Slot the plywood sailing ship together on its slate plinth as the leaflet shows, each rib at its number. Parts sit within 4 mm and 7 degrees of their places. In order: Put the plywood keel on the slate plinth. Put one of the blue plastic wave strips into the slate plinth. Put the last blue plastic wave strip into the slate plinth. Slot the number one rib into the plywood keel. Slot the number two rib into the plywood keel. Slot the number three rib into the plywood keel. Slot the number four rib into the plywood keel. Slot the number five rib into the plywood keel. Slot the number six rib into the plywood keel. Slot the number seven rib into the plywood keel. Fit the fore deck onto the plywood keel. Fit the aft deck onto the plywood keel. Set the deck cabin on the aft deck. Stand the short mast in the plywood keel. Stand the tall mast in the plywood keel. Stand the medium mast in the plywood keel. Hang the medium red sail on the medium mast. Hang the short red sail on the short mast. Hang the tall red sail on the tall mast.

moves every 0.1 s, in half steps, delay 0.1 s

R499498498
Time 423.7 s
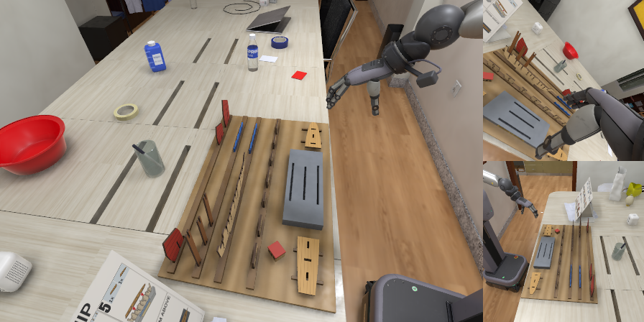C547 R560589372500600500406500534081t513490603i518589604m503590605r489590602e651528343

hold
Ri501500500r500491501
R501500497m501500500r500464495
Ri502500500m502500500r502446473
Rr502456456
Rr502479460
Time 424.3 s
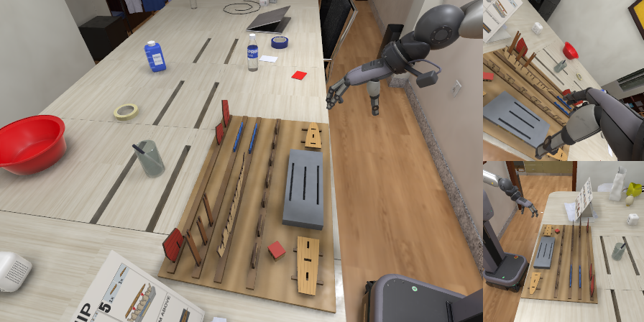C547 R560589372500600500406500534081t513490603i519589604m504590605r489554597e651528343

hold
hold
Rr500500497
B502497502
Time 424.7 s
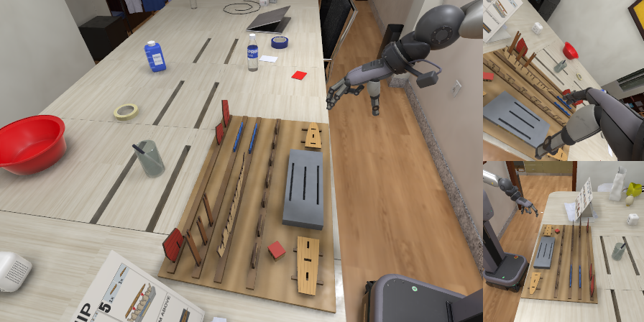C547 R560589372500600500406500534081t513489603i520589604m505590605r491533557e651528343

B509490508
B517480515
B526471521
B532464527
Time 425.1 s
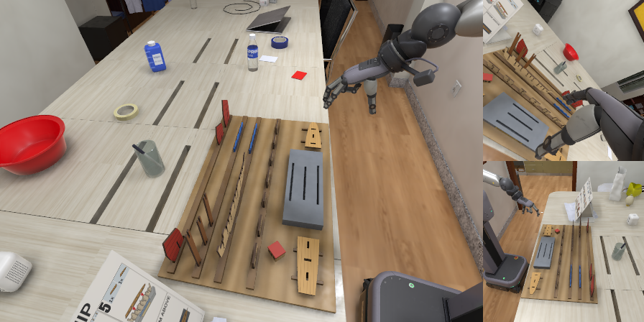C547 R557588373500600500405500532081t513489603i520589604m505590605r491533556e648528347

R496502506 B537459532
B540455535
B542454535
B541455534
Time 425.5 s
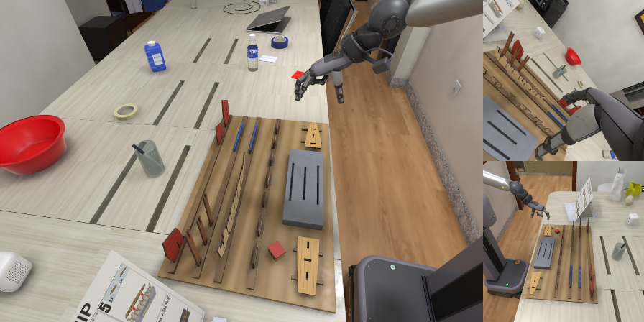C547 R541588385500600500403500523081t513489603i520589604m505590605r491533556e635528366

B538459532
B533464528
B526471523
B518479517
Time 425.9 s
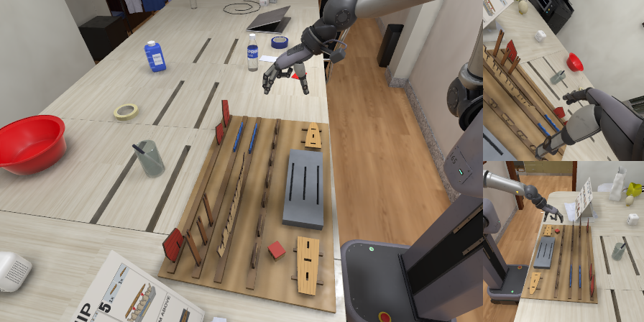C547 R522589394500600500401500514081t513489603i520589604m505590605r491533556e618528385

B510488509
hold
hold
hold
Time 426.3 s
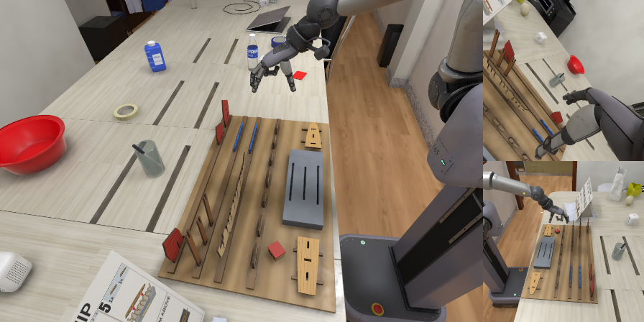C547 R517589397500600500401500510081t513489603i520589604m505590605r491533556e613528390

hold
hold
hold
hold
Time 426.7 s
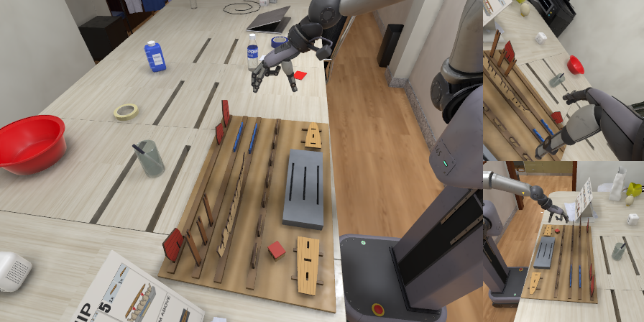C547 R517589396500600500401500510081t513489603i520589604m505590605r491533556e613528390

hold
R500500496
R495500487502496499500
R486504467507490495500e481506497
R475508439512482493500e467512494
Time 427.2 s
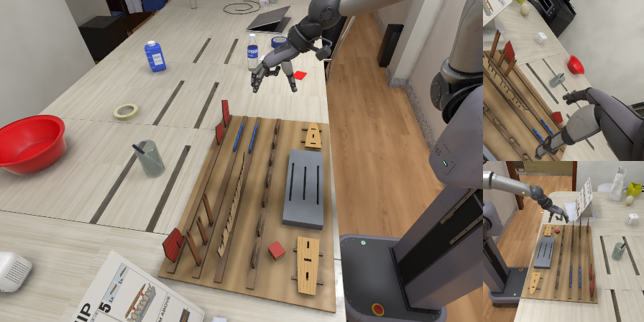C547 R517589396500600500400500510081t513489603i520589604m505590605r491533556e613528390

R463514411517474489500e451520492
R456516384521468489500e437530489
R451514362522464491500e427538487
R449510346521466493500e420548484
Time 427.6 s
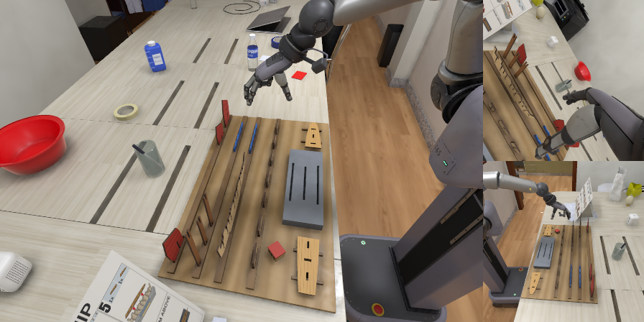C547 R512591384505599509400505497081t513489603i520589604m505590605r491533556e606531389

R446502340517470499500e414558482
R447492342511478506500e414568480
R448480359503488512500e416574481
R448470385495502515500e422578480
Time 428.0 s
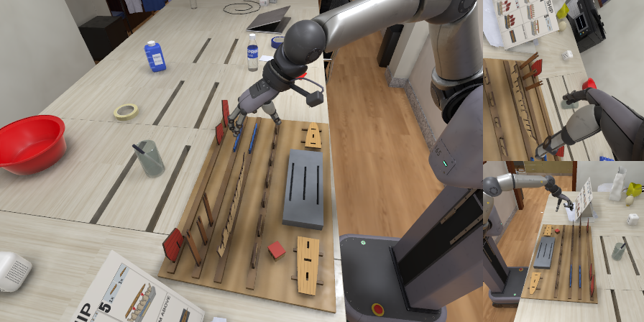C547 R503592359505598521402509480081t513489603i520589604m505590605r491533556e592540385

R447466420487516516500e430580482
R445470456480528515500e438580482
R447480492476538510500e450576484
R450492521476544506500e459570485
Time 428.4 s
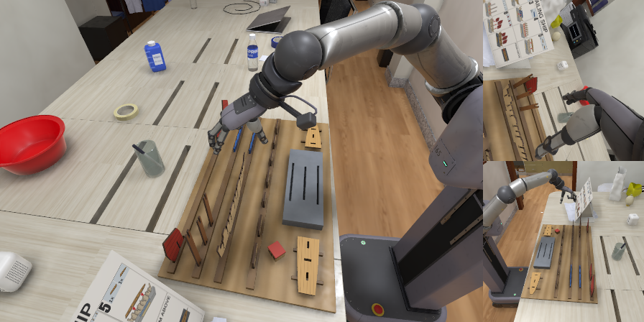C547 R495587342498599516401500485081t513489603i520589604m505590605r491533556e580553382

R459504537478546500500e469564487
R466514544482542499500e475550491
R478518540486534497500e482538494
R486514530492522497500
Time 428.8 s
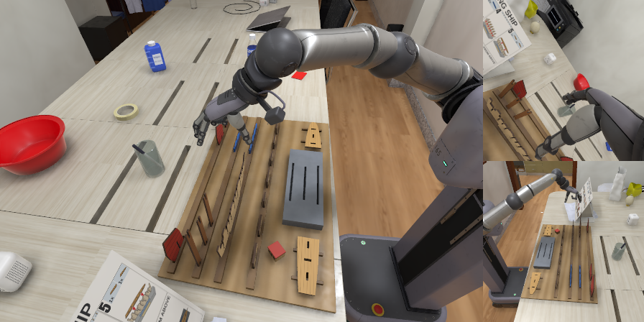C547 R487587346499600504400499509081t513489603i520589604m505590605r491533556e574563380

hold
hold
hold
hold
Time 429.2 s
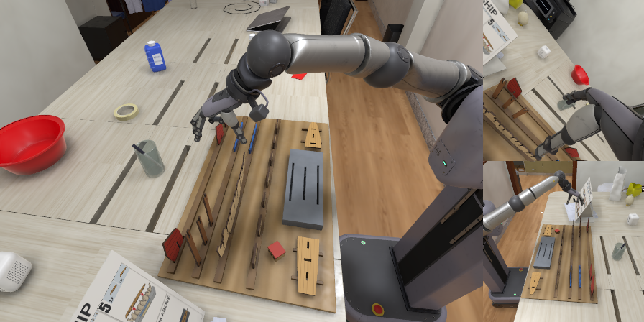C547 R485589350501600500402501519081t513489603i520589604m505590605r491533556e573567378

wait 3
R504496498
hold
R504496498
hold
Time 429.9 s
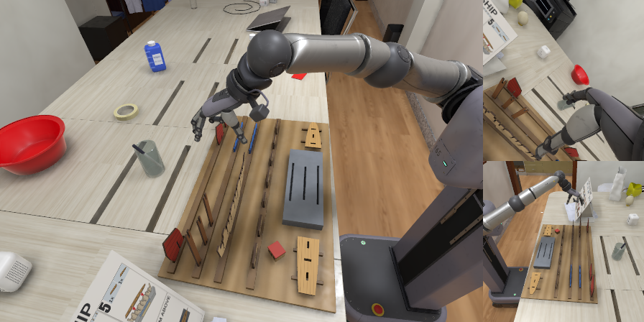C547 R485589350501600500402501519081t513489603i520589604m505590605r491533556e573567378

hold
R502500499
R502510499e500506511
R502526499e499518513
R502538499e499530513
R502538499e502538506
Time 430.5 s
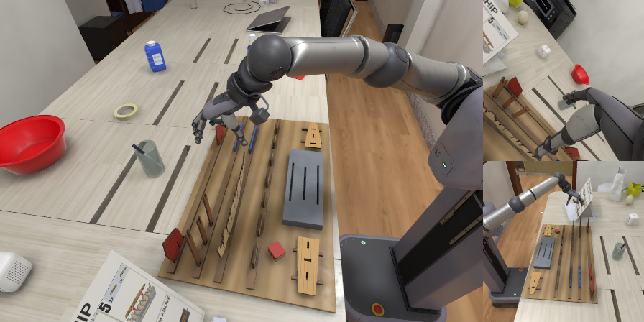C547 R485591350501600500402501519081t513489603i520589604m505590605r491533556e573568379

R502526499e503532497
Re503522497
R504502498e505510496
Re504504498
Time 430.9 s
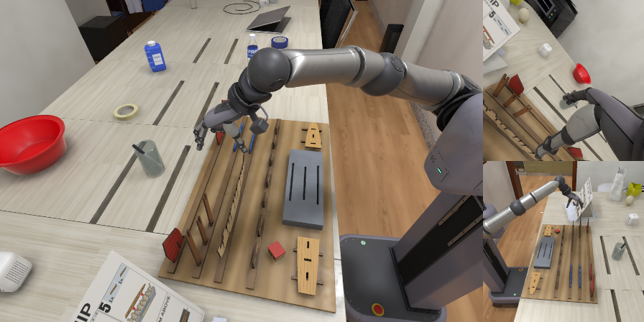C547 R485595350500600500402500519081t513489603i520589604m505590605r491533556e573573379

hold
hold
hold
R502516499t500506501i500491501m500493500
R502536499t500512501i500485501m500488500
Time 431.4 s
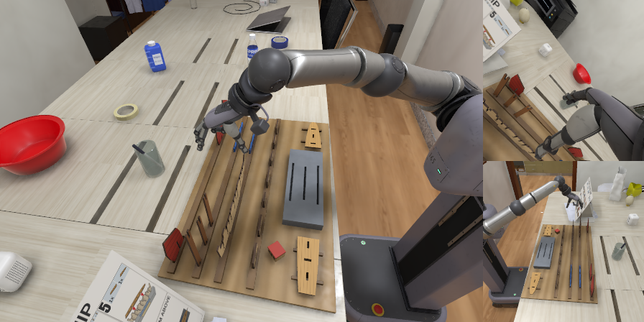C547 R486596350501600500402501519081t513490603i520589604m505589605r491533556e573573379

R500566500t500512501m500488500
R501590502t500512500i500489500m500488500
R502616499498500501500t500512500i500489500m500488500
R502634499t500512500i500495500m500488500e482528546
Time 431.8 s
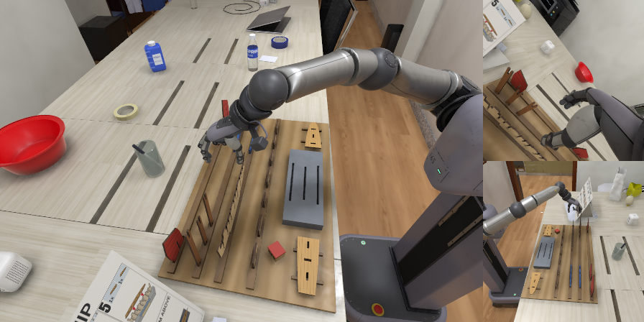C547 R485607350500600501402500519056t513504605i520572605m505574605r491533556e572573385

R503646501t500506500i500495500m500495500e480540536
R502648499t500504500i500497500m500496500e481548523
R504640498t500503500e483548511
R504626498t501515498i499492499m500492498r500501498e486548504
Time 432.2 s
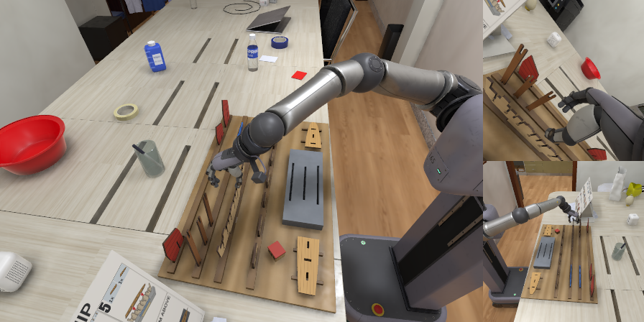C547 R485630350500600500402500519040t513513605i520565606m505566605r491533556e569578392

R504602498t500503500i500497500m500498500r500501500e489542500
R504578498t500498500i500501500m500501500e490536498
R502548499r500500501
hold
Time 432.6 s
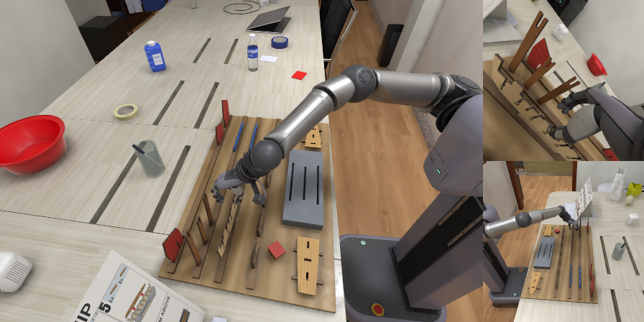C547 R485647350500600500402500519033t513517604i520563605m505563605r491534555e567585392

hold
R502500499
hold
hold
R502520499t500506500i500495500m500495500
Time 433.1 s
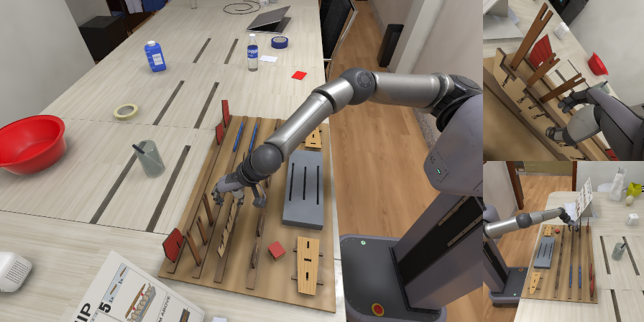C547 R485649350500600500402500519037t513514604i520564605m505565605r491534555e566587392

R502540499
R504554498i500495500m500495500
R504552498t500504500i500495500m500495500
R502536499501502502500t500504500i500495500m500495500
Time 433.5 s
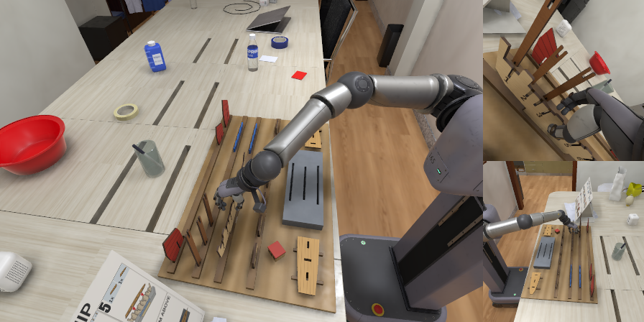C547 R486655350500600500402500519027t513520604i520559605m505559605r491534555e566589391

Rt500504500i500495500m500495500
Rt500504500i500495500m500495500
Rt500504500i500495500m500495500
Rt500504500i500495500m500495500
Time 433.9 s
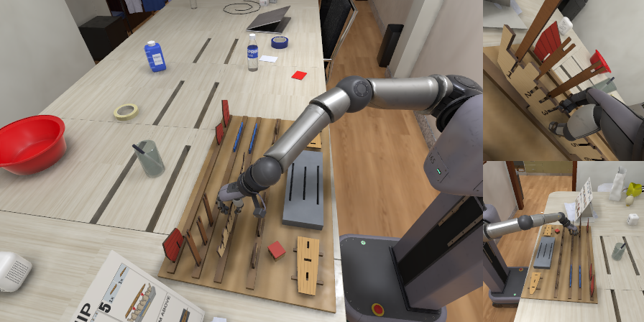C547 R485659350500600500402500519016t513524605i520553605m505553605r491534555e566591390

Rt500504500i500494500m500495500
Rt500504500i500494500m500495500
Rt500505500i500494500m500495500
Rt499505500i500494500m500495500
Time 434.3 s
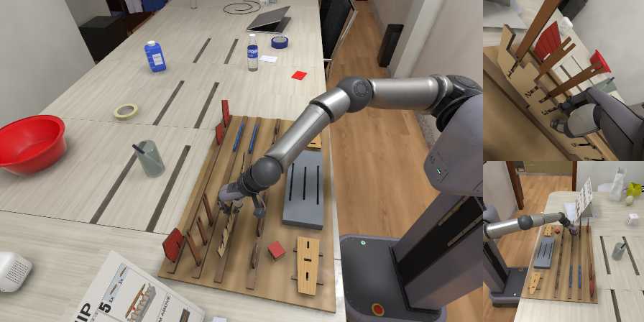C547 R485659350500600500402500519005t513529605i520546606m505547605r491534555e566591390

Ri500497500m500495500
Rt501512495i498493497m500495497r500500499
Rt503525488i497488494m499490493r500500497
Rt505534481i496483491m499486490
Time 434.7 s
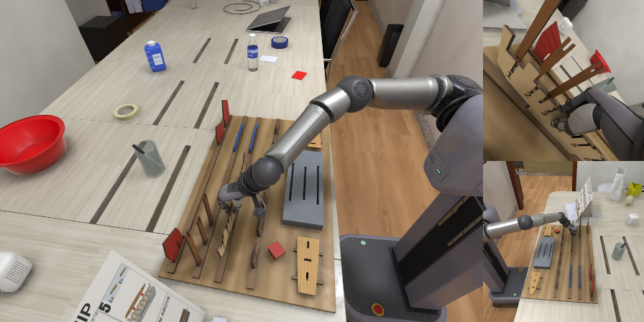C547 R485659350500600500402500519001t513531605i520544606m505544605r491534555e566591390

Rt505532482
R502486499t505532482i495482491m499485491r500500498
R504466498i496482491r500500498
R507436501r500500498
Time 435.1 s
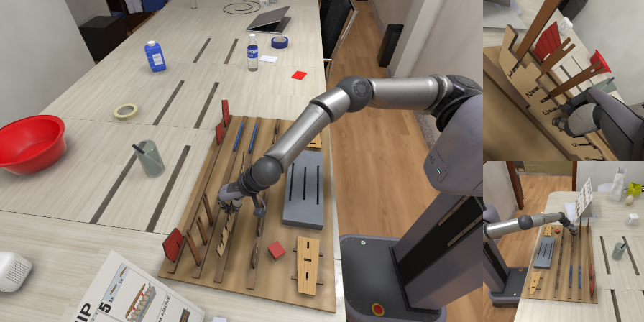C547 R485658350500600500402500519000t512532604i519544606m505544605r491534552e566591390

R516408506503500501500e510444524
R534392514503502501500r500501498e518422538
R557394522504502500500e527412554
R586416534504504500500
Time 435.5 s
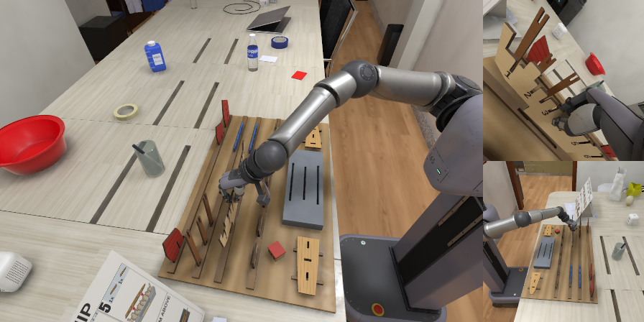C547 R488644351499600501402499520000t513532604i520543606m505544605r491535550e567583394

R614444546505504502500r500501498
R638476555505504502500e557410585
R651504561505504502500e559426584
R656526563507504501500e556442576
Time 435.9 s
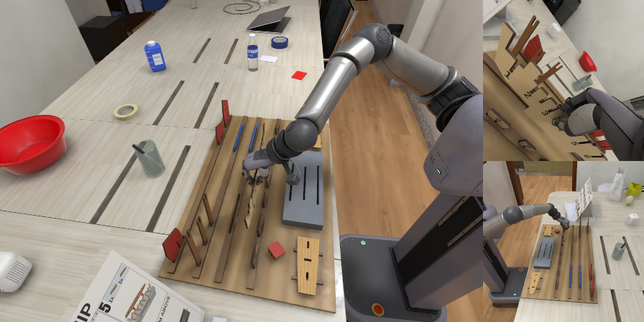C547 R506636359497600504402497522000t513532604i520543605m505544605r491536548e574567406

R656538563507504501500e553456565
R648544560e545468555
R633546553504504500500e536480544
R605544543
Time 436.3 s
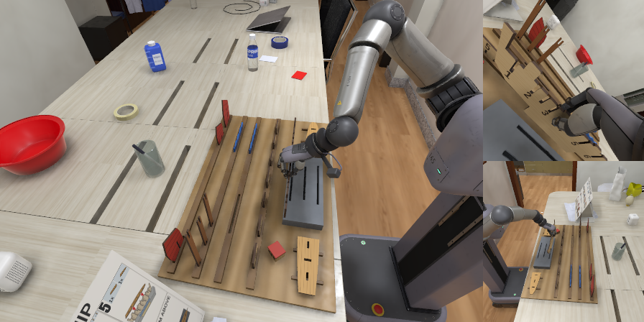C547 R530641369496600507403494523000t513532604i520543605m505544605r491536547e583559417

R572542528
R544534516502502499500
hold
hold
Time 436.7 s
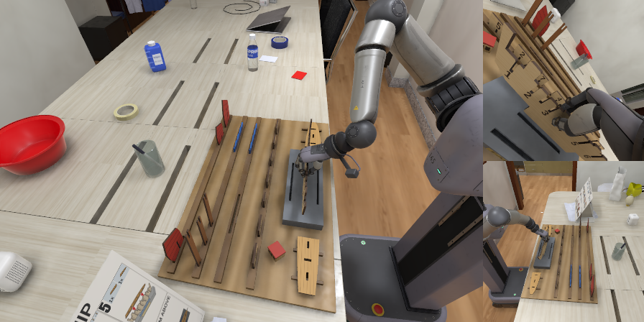C547 R542648374496600508403494525000t513532604i520543605m505544605r491536547e585558421

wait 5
R499500498
hold
hold
hold
hold
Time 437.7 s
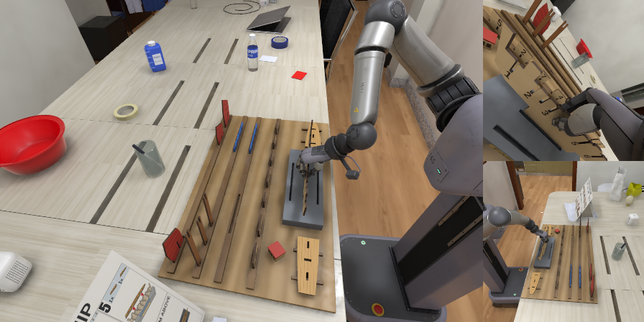C547 R542649374496600508403494525000t513532604i520543605m505544605r491536547e585558421

R502504499501498502500
R504508498501496502500t507532482i494482491
R504512498
R501512497
R501514497500498500500
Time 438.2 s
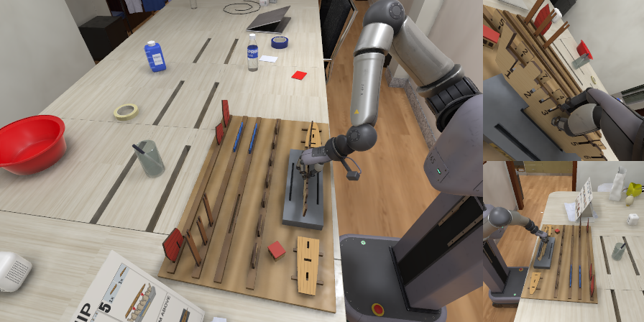C547 R543650374495600508403493523000t514532604i521543606m505544605r491536547e584559421

R500510496
R499506492
R500504494496500502500
R502504499492500501500
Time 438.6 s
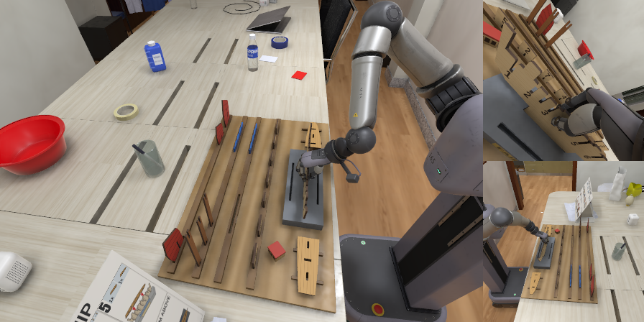C547 R542652374495600508403493523000t514532604i521543606m505544605r491536547e583560420

R502504506490500502500
R503506507488500503500i493481490
R502508504
R502510499500500500500
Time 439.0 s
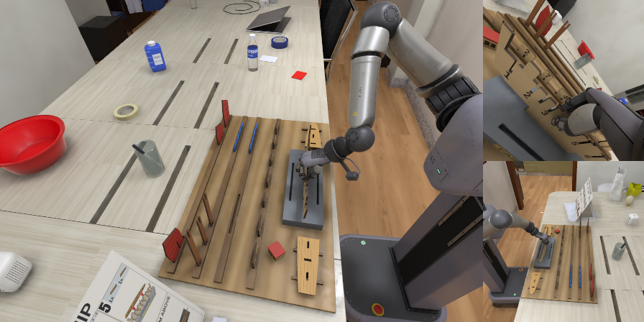C547 R543653374494600503403494523000t514532604i521543606m505544605r491536547e583561422

R500510500
R500508500
R501508502
hold
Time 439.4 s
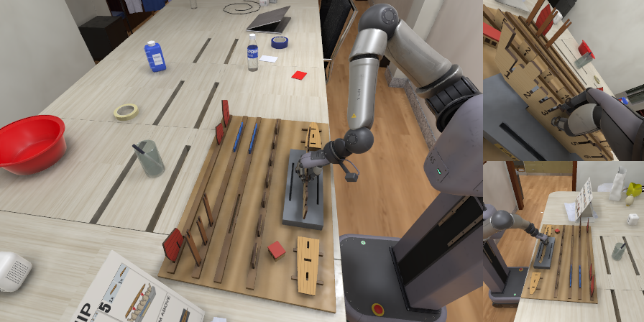C547 R543655374494600503403494523000t514532604i521543606m505544605r491536547e583562422

R502504499
R502502499
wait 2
Rt503521491i496488495m499491495
R500498500t501504499i499498499m500498499
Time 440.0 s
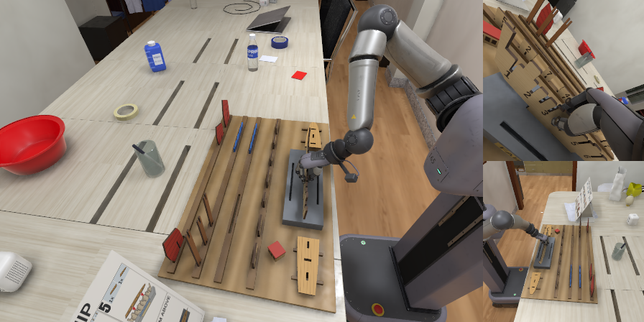C547 R543655375494600503403494523000t514532604i521543606m505544605r491536547e582563422

Rt500499500i500501500m500501500
Rt500498500i500502500m500502500
Rt500497500i500503500m500503500
Rt500495500i501508500m500506500r500499501
Rt500490500i500513500m500510500r500499504
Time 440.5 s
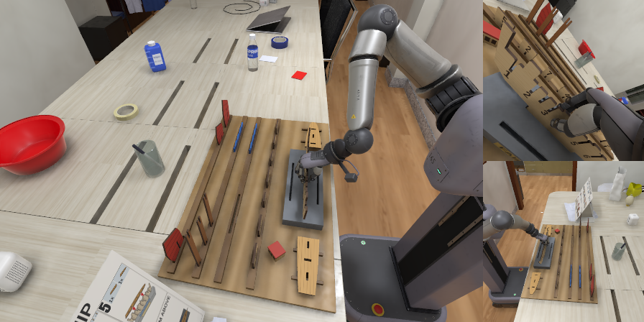C547 R543655375494600503403494523004t513529605i521546606m506547605r491536547e582562422

Rt499493500i499510500
Rt499496500r500499505
Rr500499504
Rr500499504
